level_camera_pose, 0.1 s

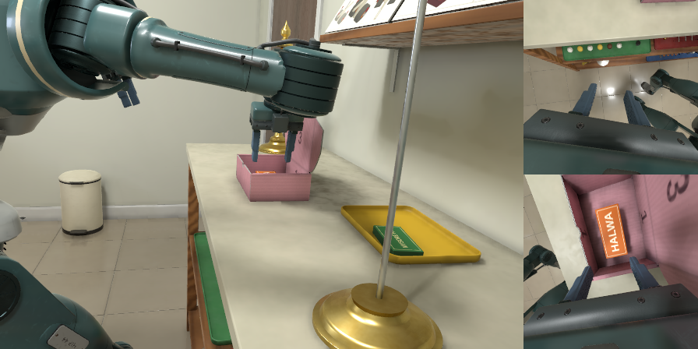R 34 194 912, -5 97 26, 98 0 19, 66. L -362 116 1164, 38 92 -2, -10 2 -100, 49. Base. Camera 1096, 1 25 97, 100 -6 0
R508549478495597526598500519066 L409529541538592498490502400049 B500500500

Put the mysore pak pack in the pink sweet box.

R511547464495597525598501518066
